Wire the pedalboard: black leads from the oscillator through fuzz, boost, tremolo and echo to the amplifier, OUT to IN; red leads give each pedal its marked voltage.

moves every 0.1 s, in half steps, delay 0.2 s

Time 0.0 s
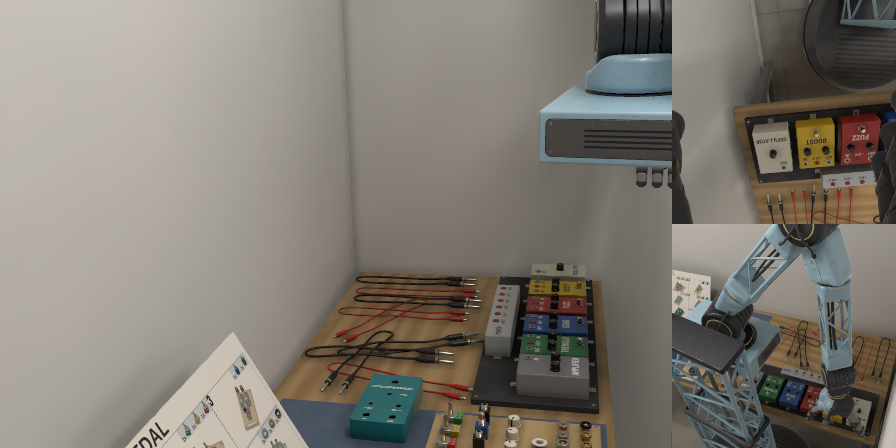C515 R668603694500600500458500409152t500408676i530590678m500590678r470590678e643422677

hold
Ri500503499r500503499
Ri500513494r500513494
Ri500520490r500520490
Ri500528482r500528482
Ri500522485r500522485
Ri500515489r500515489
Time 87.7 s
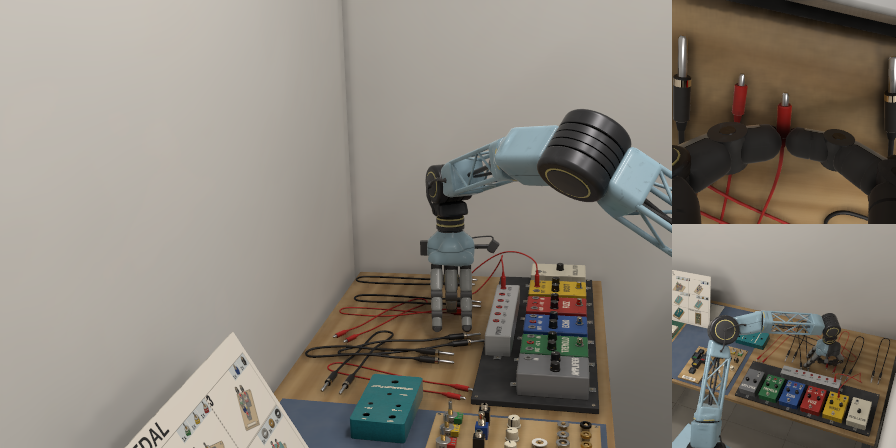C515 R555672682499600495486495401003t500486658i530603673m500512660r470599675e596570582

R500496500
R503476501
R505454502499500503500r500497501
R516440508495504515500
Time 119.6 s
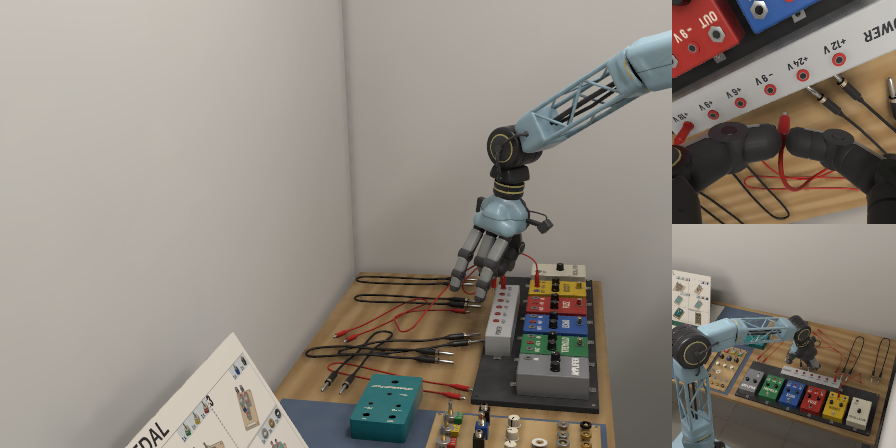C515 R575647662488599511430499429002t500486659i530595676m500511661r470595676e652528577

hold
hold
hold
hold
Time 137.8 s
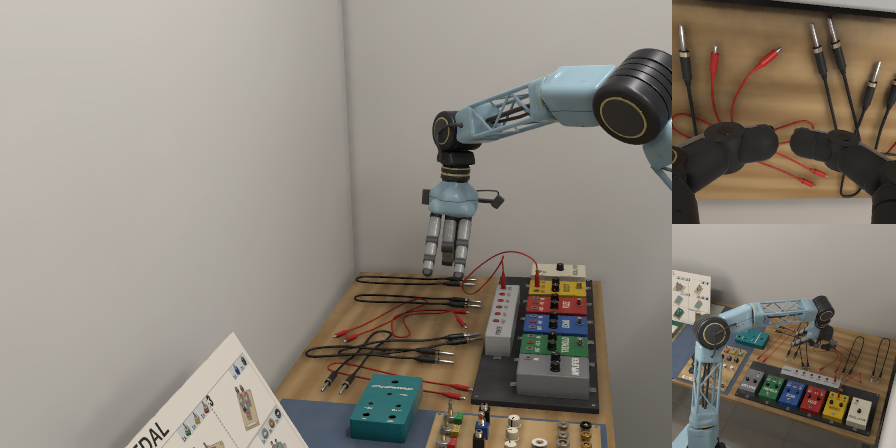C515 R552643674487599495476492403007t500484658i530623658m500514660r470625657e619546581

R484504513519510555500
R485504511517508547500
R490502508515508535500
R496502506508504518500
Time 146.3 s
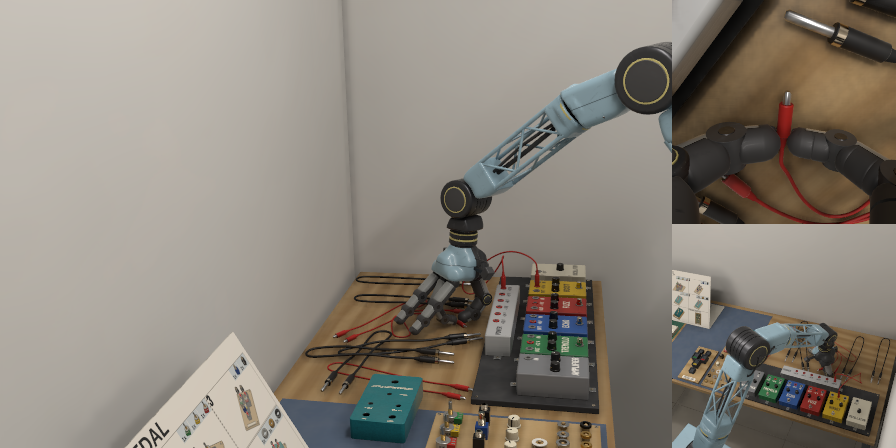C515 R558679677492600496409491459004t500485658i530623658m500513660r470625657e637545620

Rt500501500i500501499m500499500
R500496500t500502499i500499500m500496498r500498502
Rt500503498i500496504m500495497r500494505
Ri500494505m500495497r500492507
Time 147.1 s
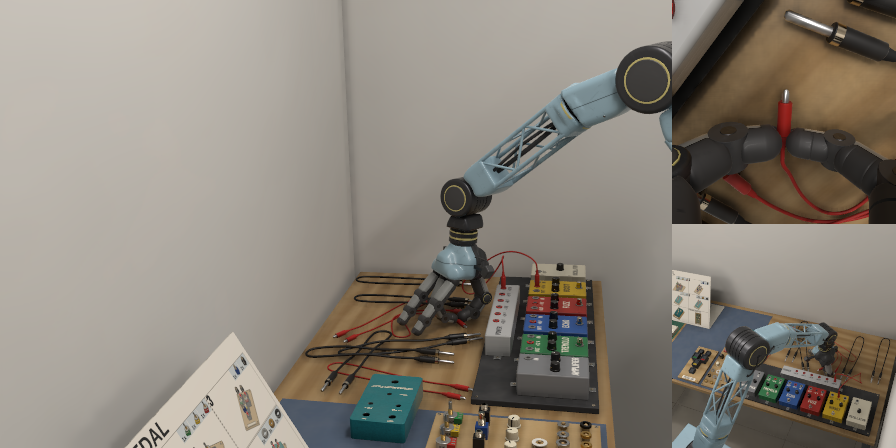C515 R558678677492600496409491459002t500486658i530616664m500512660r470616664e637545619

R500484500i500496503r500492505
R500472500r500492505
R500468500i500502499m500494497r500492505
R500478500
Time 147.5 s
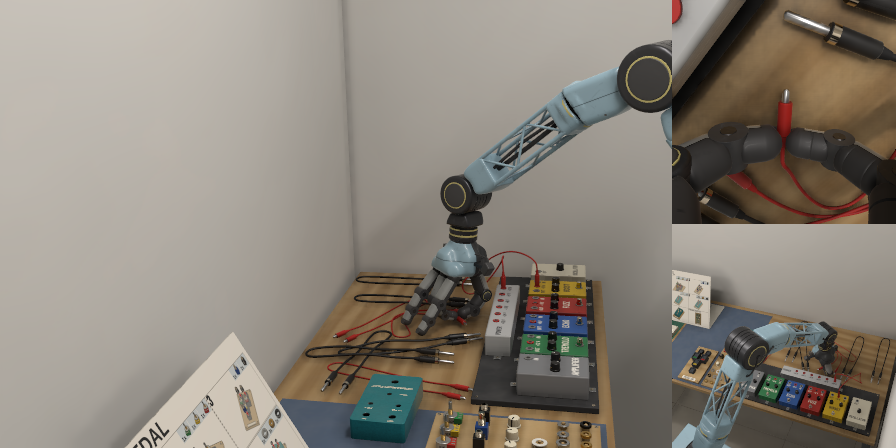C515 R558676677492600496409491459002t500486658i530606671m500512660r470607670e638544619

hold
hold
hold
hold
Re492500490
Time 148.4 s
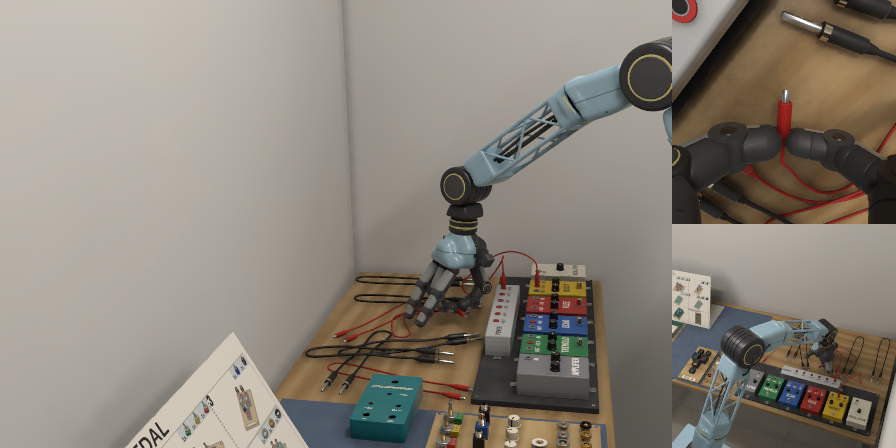C515 R558672677492600496409491459002t500486658i530608670m500511660r470600675e638543616

Re482502477
Re482502477
Re482504477
R500500500502500499500e482504477
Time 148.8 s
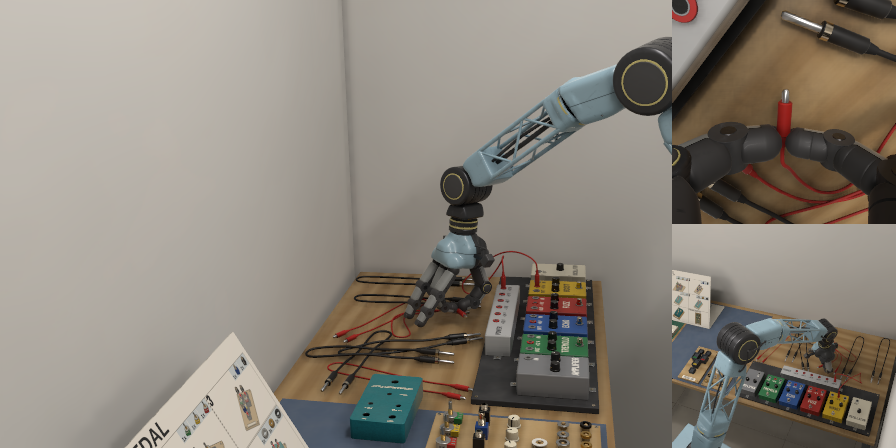C515 R558672677492600496409491459002t500486658i530608670m500511660r470600675e634543611

Re482504477
R502482499
R503458497500498500500
R504440494504488505500e530474479
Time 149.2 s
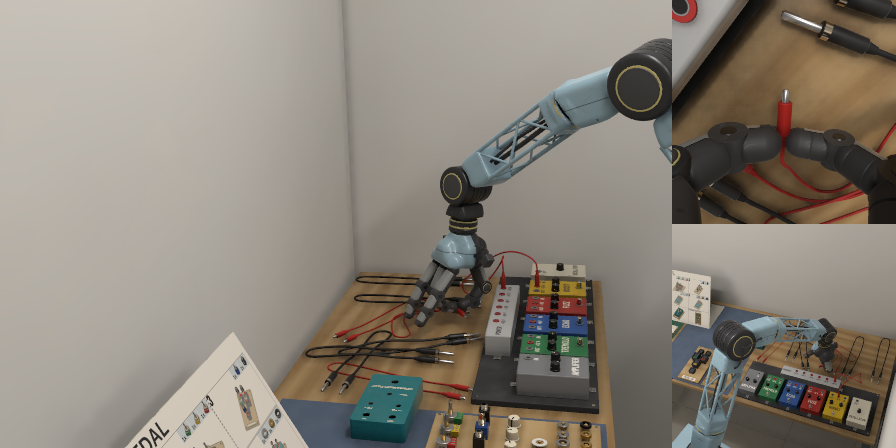C515 R558672677492600497409491459002t500486658i530608670m500511660r470600675e630544606

R505440487509474511500e547462472
R506458484514464518500
R507476486516460522500
R505492487512460523500
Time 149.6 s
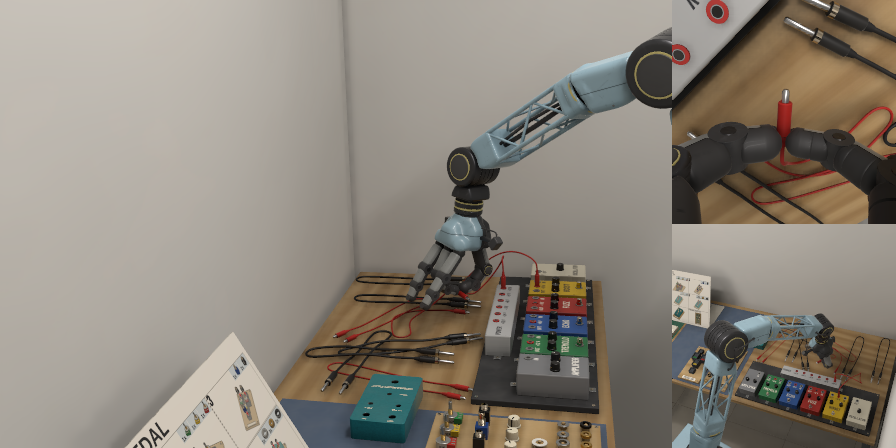C515 R558660675486599500416488447002t500486658i530608670m500511660r470600675e636539602

R506496489510460524500
R507500491508460525500
R507502491506462526500
R510506492504464524500
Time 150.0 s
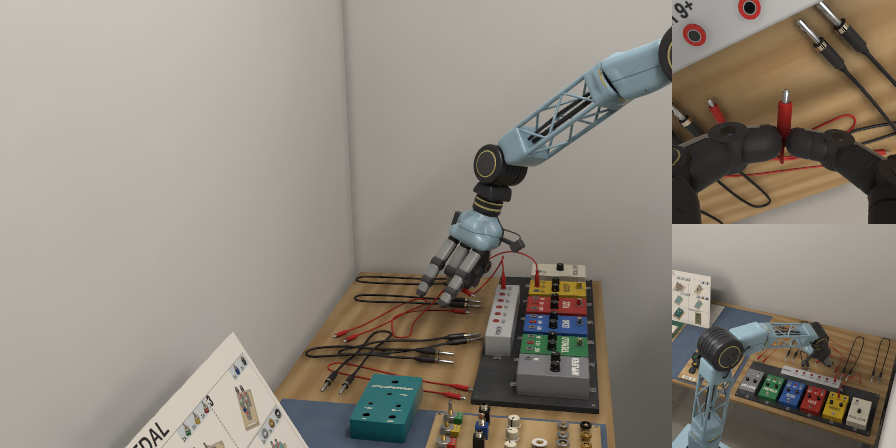C515 R559658672468595502439481423002t500486658i530608670m500511660r470600675e649532601

R511510491501464523500
R510510492500470520500
R505506496498484512500
hold
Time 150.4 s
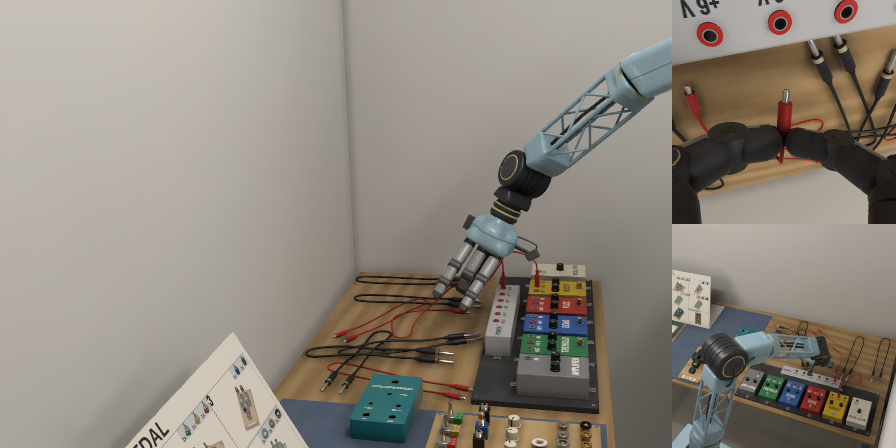C515 R561660670453588493467475409002t500486658i530608670m500511660r470600675e658531607

R500500500
hold
hold
R511518495499498503500
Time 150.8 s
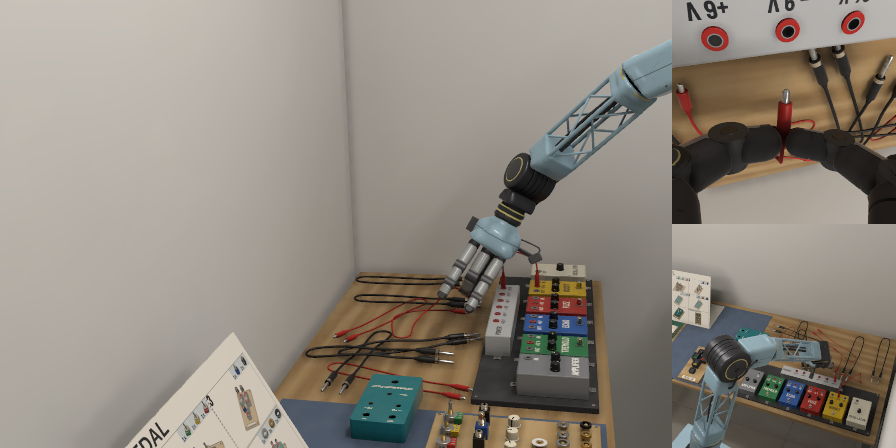C515 R561660670450586491471473408002t500486658i530608670m500511660r470600675e660531610

R525534492500494504500
R527526493500496504500
R523508493
R516496496
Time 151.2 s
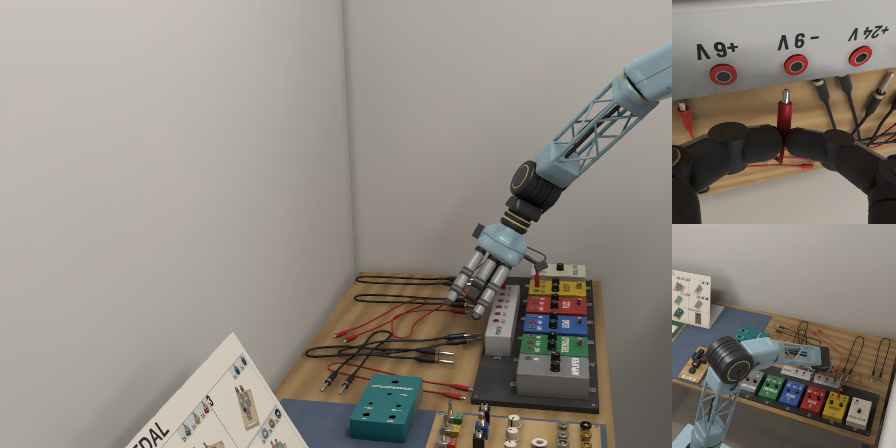C515 R564664669448585489474473407002t500486658i530608670m500511660r470600675e661531612

R511492500
R509490501
R509490501499498498500
R508490499497496488500
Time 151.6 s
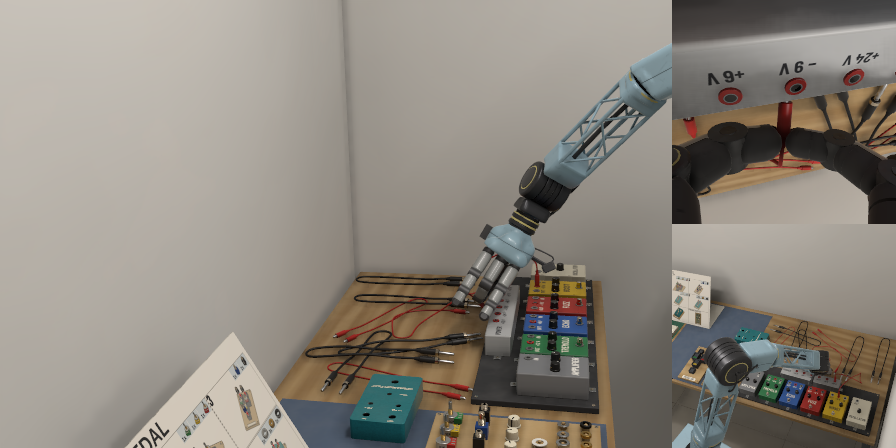C515 R567664668448585489474472407002t500486658i530608670m500511660r470600675e663531611

R506492500493494479500
R500494500491490467500
R497498503488488455500e432528509
R494500502486486452500
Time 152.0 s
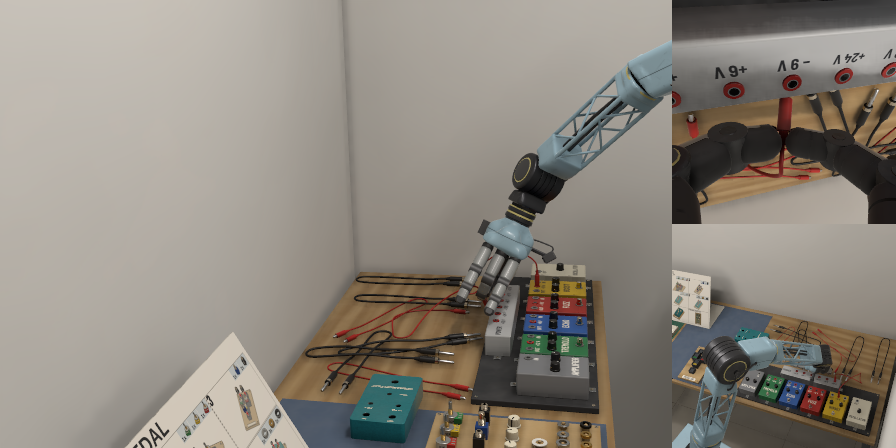C515 R569662668458589485475472407002t500486658i530608670m500511660r470600675e662531610

R496500500486486452500
R498500501486486452500t500504499
R496500500488486451500
R494502500488486451500
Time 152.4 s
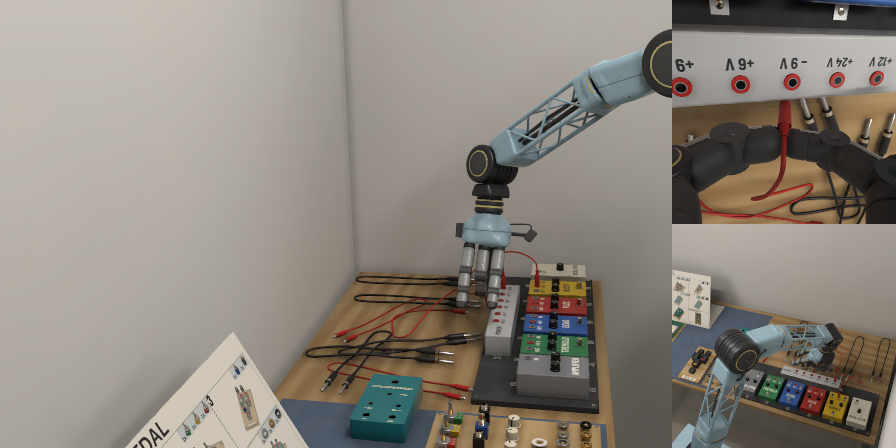C515 R570661668493596473475472407000t500488657i530608670m500508658r470600675e647538614

R495502498487488453500m500497499
R497502497492492471500t500502499
R499502498
hold
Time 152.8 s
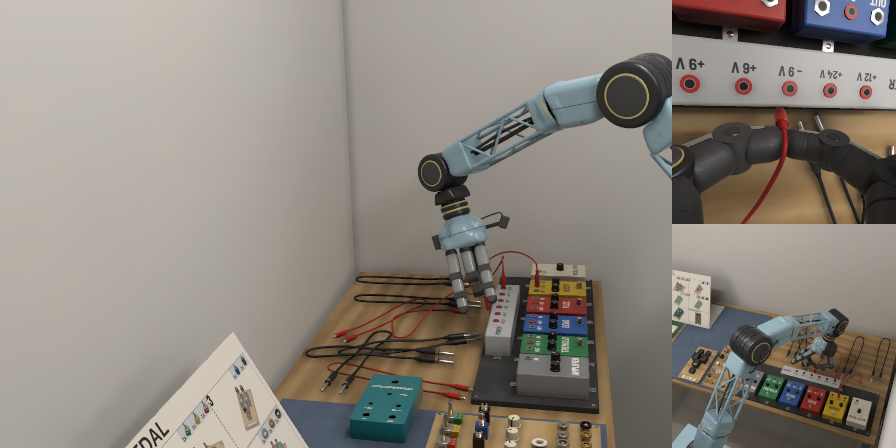C515 R569661668527590466474473407000t500489657i530608670m500507658r470600675e630550620

Rt500501500i500502498m500499500r500502498
Ri500505497r500505497
Rr500507496
Ri500502499r500507496
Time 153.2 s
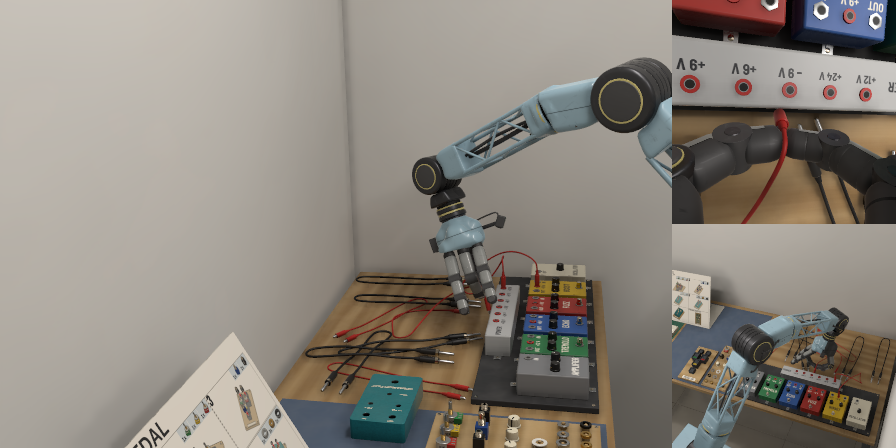C515 R570661668529589466474473407000t500489657i530608670m500508659r470600674e627552621

R498500501i500501499r500505497
R490504502505502507500i500502498r500504497
R477510501511506515500i500503497
R468516500518510523500
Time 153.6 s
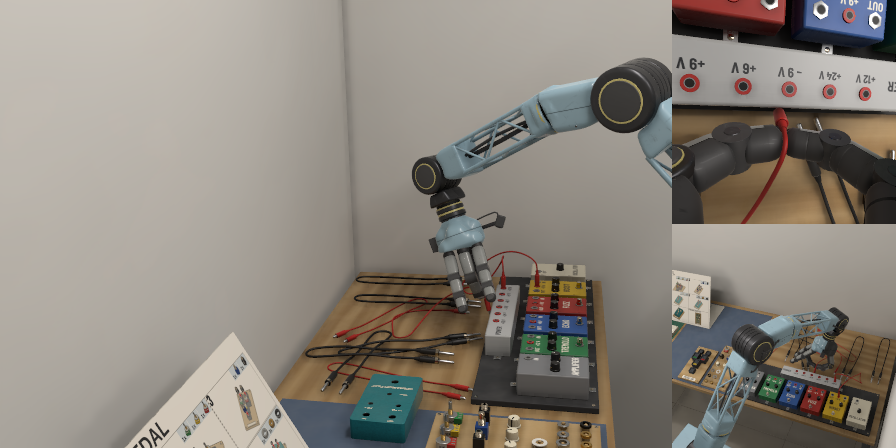C515 R569661668528590466474473407000t500489657i530611668m500508659r470608670e627552621

R460524503525514529500
R459530506525514529500t500502499i500506496m500497499r500499501e519470466
R468530507521512524500i500504497m500496498r500496502e510480472
R483520505512508514500t500503499i500502498r500493504
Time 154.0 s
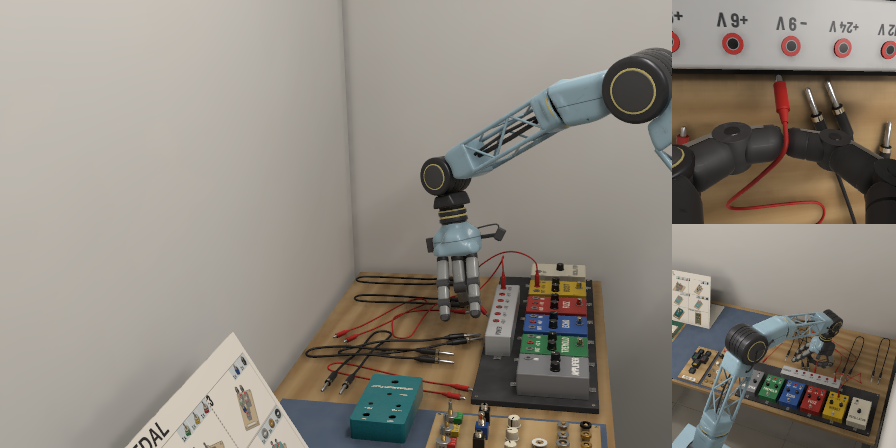C515 R561666669510597478470482406000t500489657i530610669m500508659r470610668e631548617

Ri500499500m500495498r500493504
Rm500496498r500493504
Rt500501499i500504497m500498499r500497502
Ri500508495r500503499
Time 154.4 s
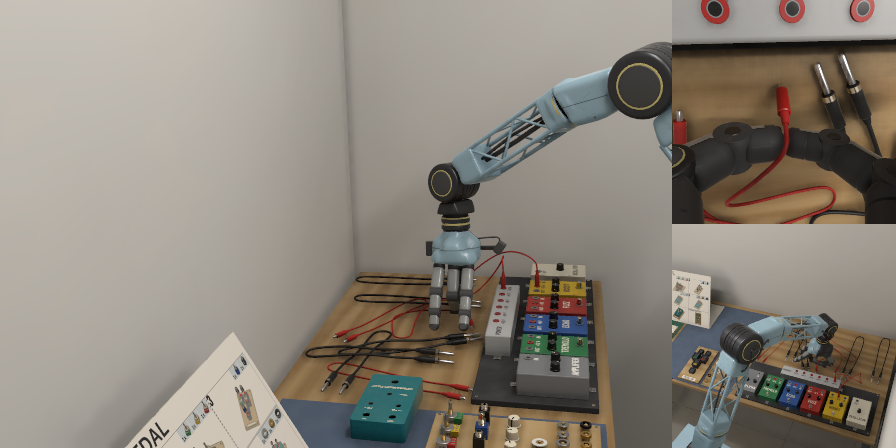C515 R558670670501599485467486407000t500489657i530607671m500508659r470603672e632545613

R500500500i500509493r500506496
Ri500508494r500507496
R498504501503502501500
R493508503506502504500i500498501r500504498
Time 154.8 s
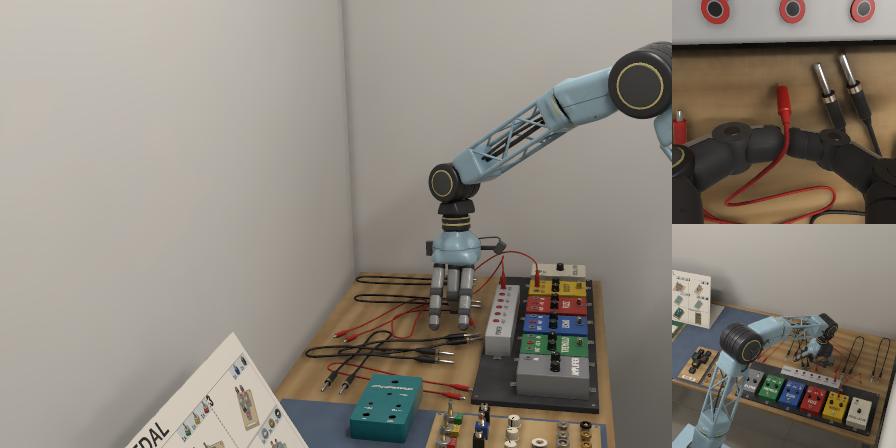C515 R558670670501599485467486407000t500489657i530612668m500508660r470605671e632545613

R479520507509506505500i500497502
R468530511509510505500r500501499
R465530510506508504500t500500499i500503498m500500499r500504497
R472522510503506501500t500497500i500509493m500503500r500510492
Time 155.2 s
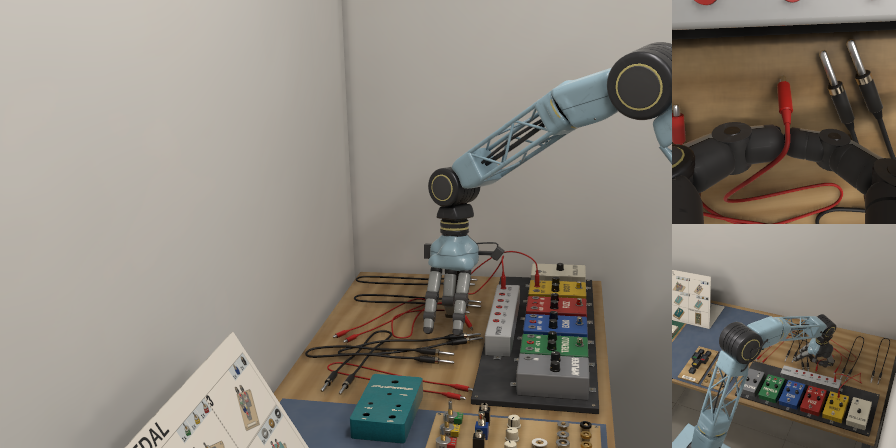C515 R554673671498599490464490407000t500489657i530612667m500508660r470610668e631545612

R485510506t500495500i500512490m500506500r500514489
Ri500510492
R502488499i500506495
R500480500
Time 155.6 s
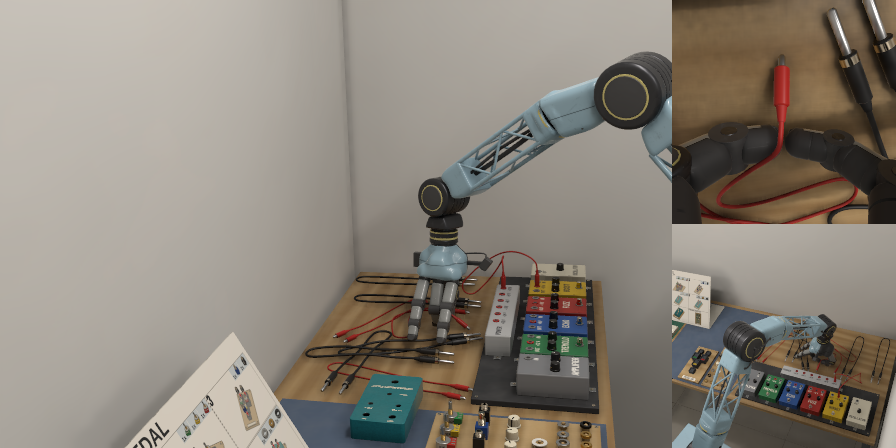C515 R549677673497600491461491408003t500486657i530620660m500512659r470620660e627549614

R500476500
R500476500
R500484500
hold
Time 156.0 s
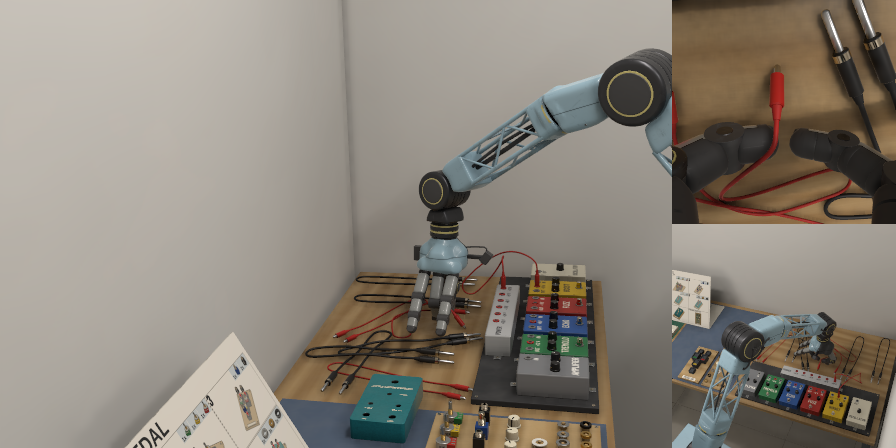C515 R549673673497600492461491408007t500484657i530624657m500514660r470624657e628548613

hold
hold
hold
R505506507504504498500t500498500m500502500
R507514512506506498500t500494500m500506500
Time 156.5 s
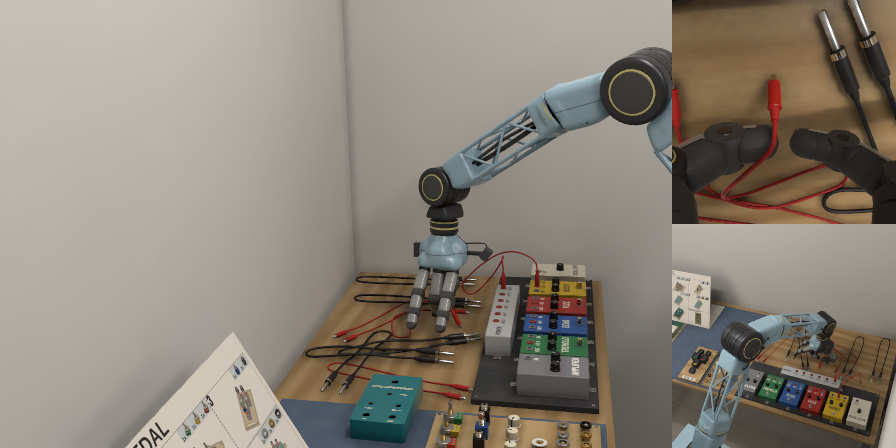C515 R549672673497600492461491408007t500484657i530624657m500514660r470624657e628547613

R507518512506506498500t500491500m500509500
R507516512506508498500
R506512510504506498500
R506508508504504498500
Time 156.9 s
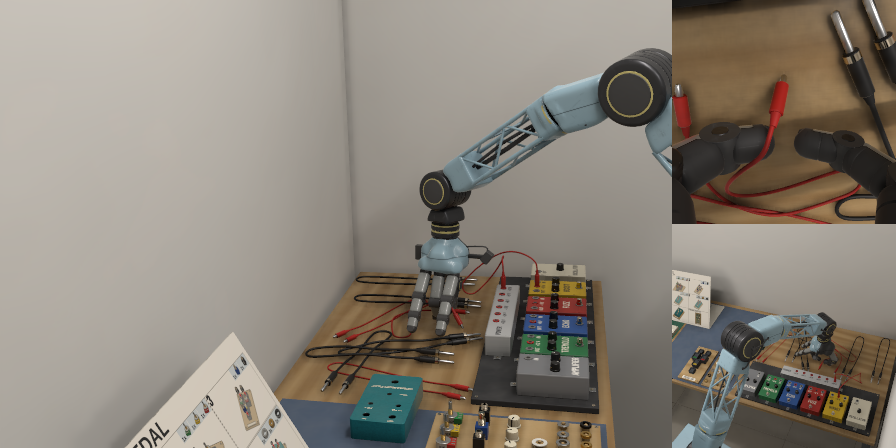C515 R551674675498600495457494410016t500479657i530625657m500519660r470624657e627548612

hold
Rt500499501
hold
R501502502
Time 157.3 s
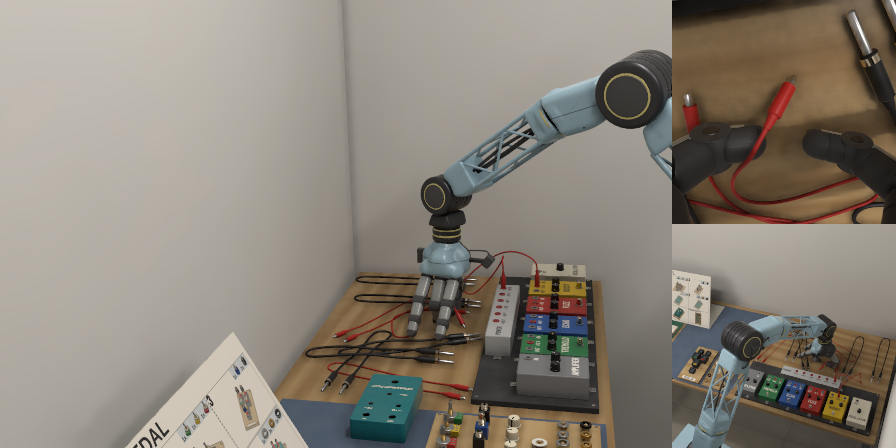C515 R552676677499600497454497411025t500475657i530625657m500524660r470624657e626548612

hold
R500500500
hold
hold
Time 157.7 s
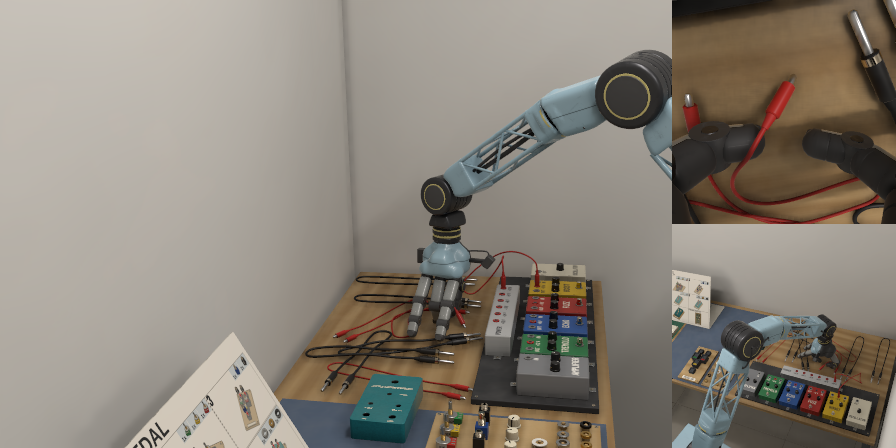C515 R552676677499600497454497411026t500474658i530625657m500524660r470624657e626549612

hold
R502500504502504499500t500498500m500502500
R502498506504506498500t500494500m500506500
R504498505504508498500t500491500m500509500
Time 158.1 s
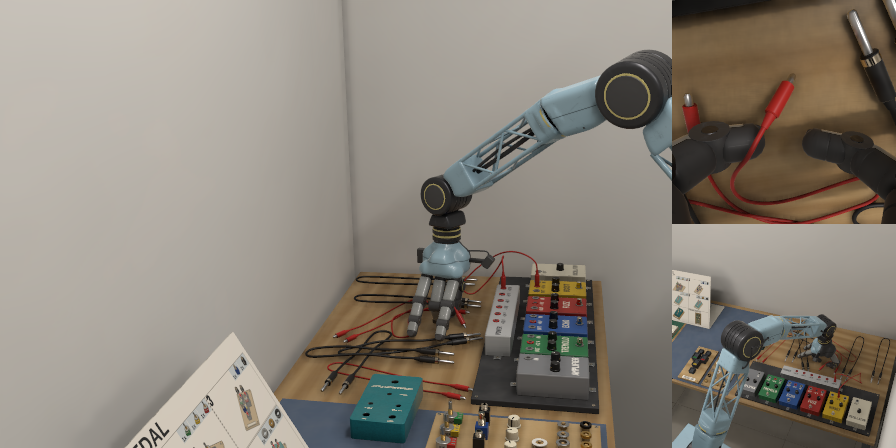C515 R552676677499600497454497411026t500474658i530625657m500524660r470624657e626549612

R505496507506512498500t500492500m500508500
R505496511507516497500
R505496511508516494500
R506496508
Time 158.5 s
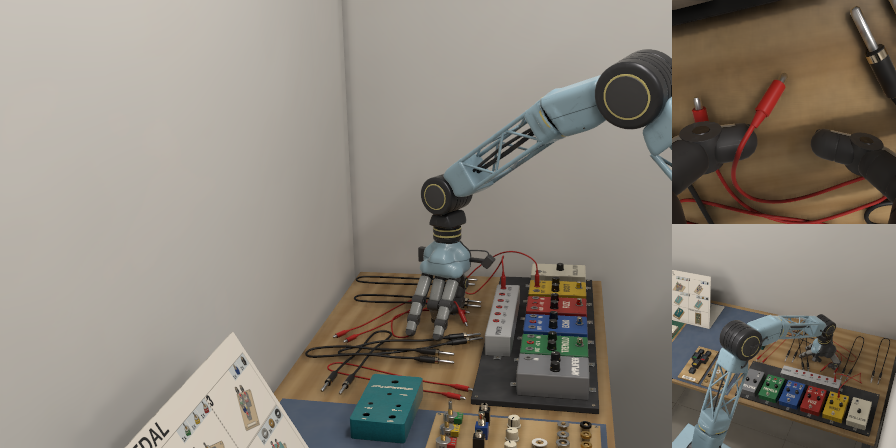C515 R553676678500600501448501414041t500467658i530625657m500531660r470624657e626548610

R502498504502502499500
hold
R499500498
hold
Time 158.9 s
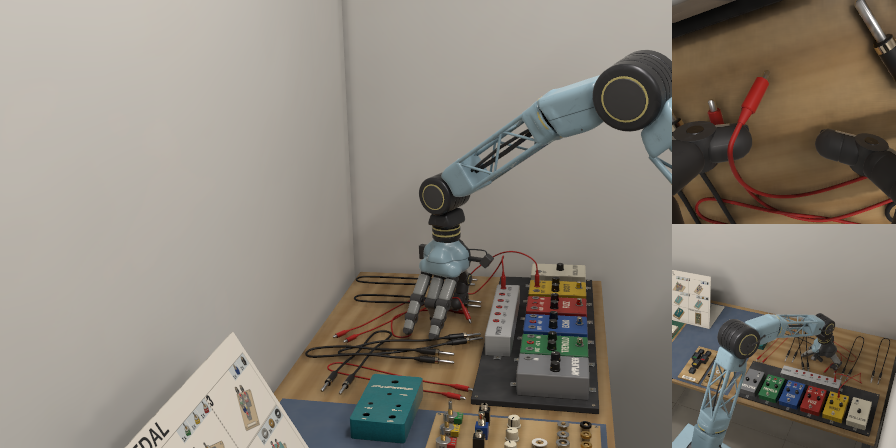C515 R554675680503600504442505418045t500465658i530625657m500533660r470624657e624549609

hold
hold
hold
hold
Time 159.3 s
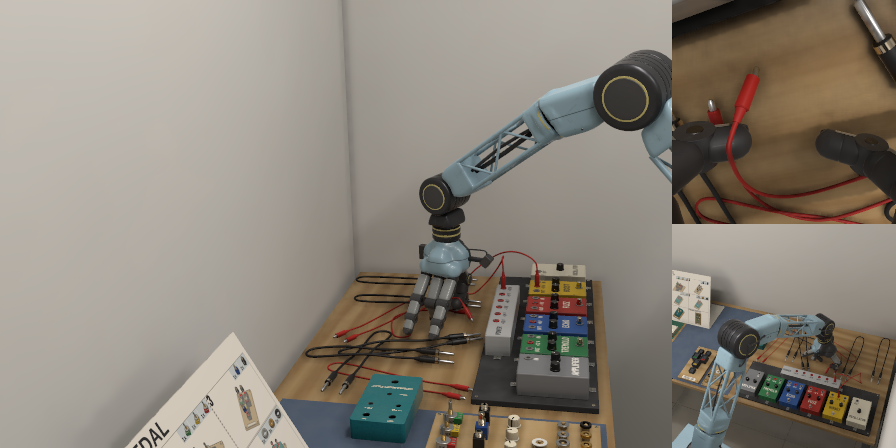C515 R554675680503600504442505418046t500464658i530625657m500533660r470624657e624549608

hold
R489496485500496500500t500498501m500502501
R478492468500488500500t500497502m500503502
R470488454500484500500t500494508m500506508e495496478
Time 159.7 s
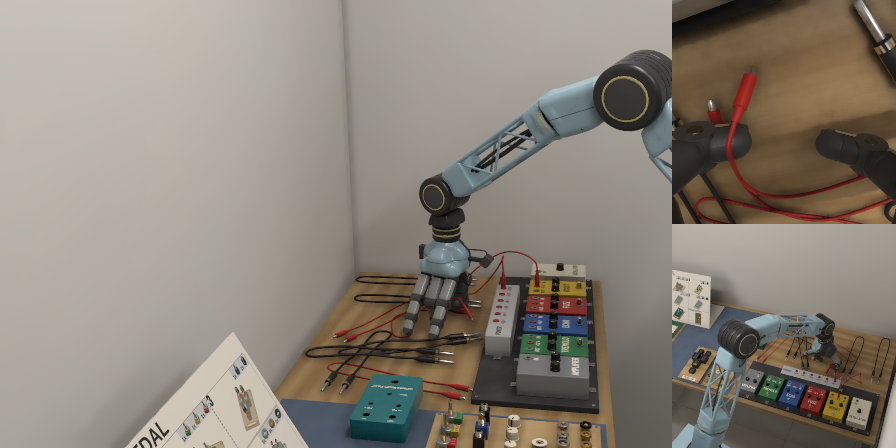C515 R554675680503600504442505418046t500464658i530625657m500533660r470624657e624549608

R469488450498482501500t500492511m500508512e494496476
R467488451498482501500t500490515m500510515e497496482
R469488457498484501500t500489511m500510510
R478492468500488500500m500506506
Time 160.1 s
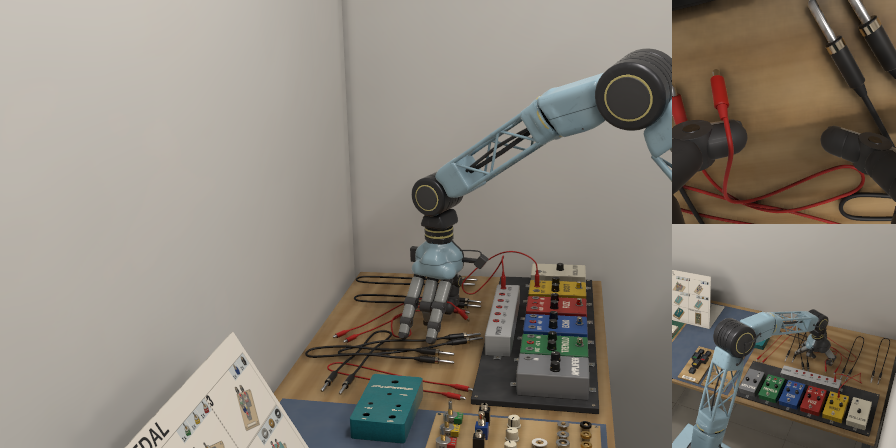C515 R548673671502600504452504413058t500459665i530625657m500540667r470624657e624548604

R487494479500492500500
R494498492
hold
hold
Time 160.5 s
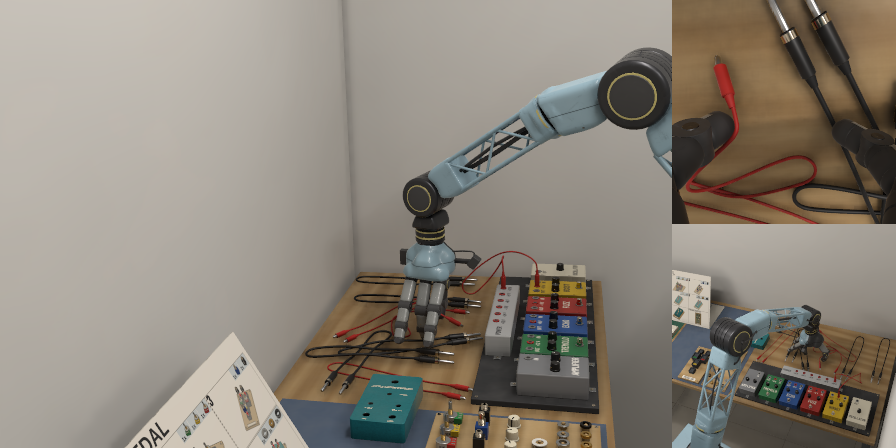C515 R543671664501600504460504408079t500448676i530625657m500550678r470624657e624547602

hold
hold
hold
hold
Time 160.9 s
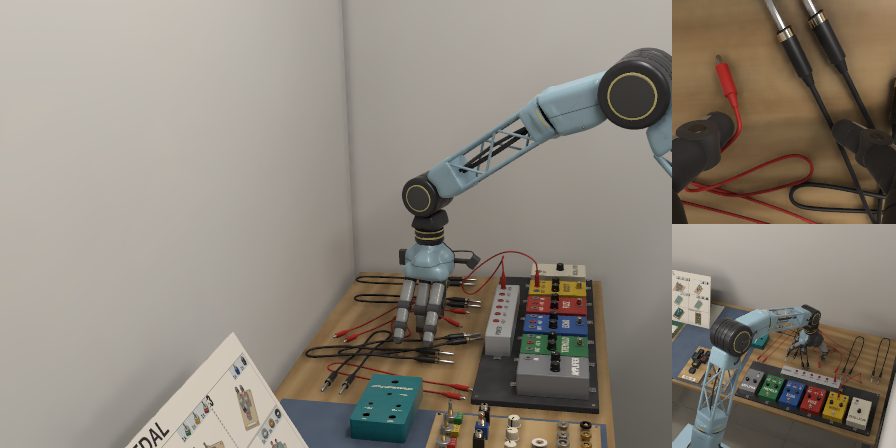C515 R543671664501600504460504408078t500448676i530625657m500550678r470624657e624547602

R501486502
R502470504
R506456508
R509452511498504501500
R518454516494526502500
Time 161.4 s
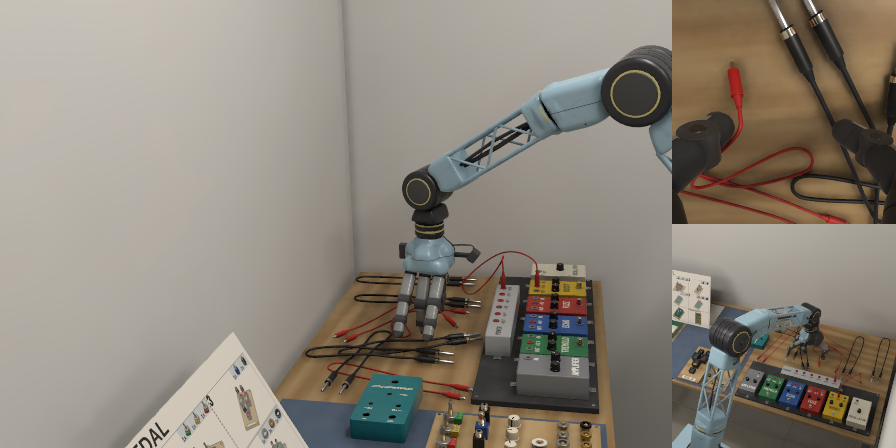C515 R543667664501600504460504408078t500448676i530625657m500550678r470624657e625546602

R526460520489546505500t500502500m500498500
R526478520490544506500t500505498m500495497
R520490518493532505500t500505497
R514496514496522502500t500505496m500495494
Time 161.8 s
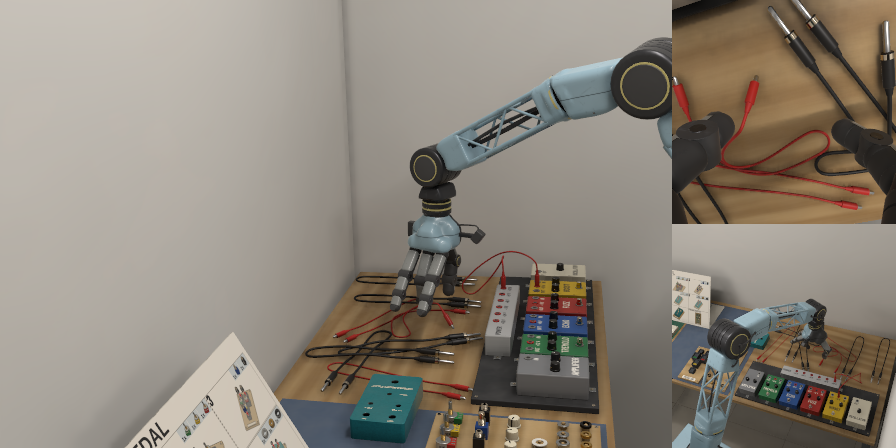C515 R547658668499600498441498419077t500449676i530625657m500549678r470624657e629543602

R508498510496514502500t500505493m500495493
R504500505498508501500t500505493m500496493
R503500501t500505492m500496492
Rt500504493m500496492
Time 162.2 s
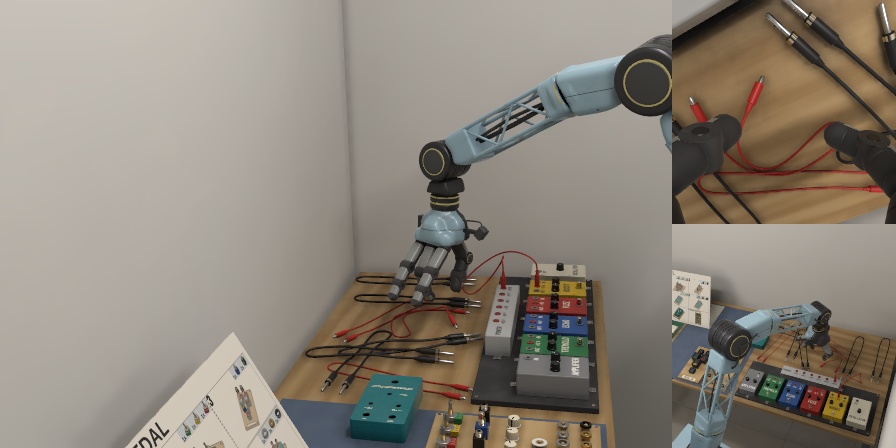C515 R550657670496600496429494430062t500456670i530625657m500541671r470624657e631542603

Rm500496492
Rt500501497m500495495
Rt500501497m500495498
Rt500502497m500495500
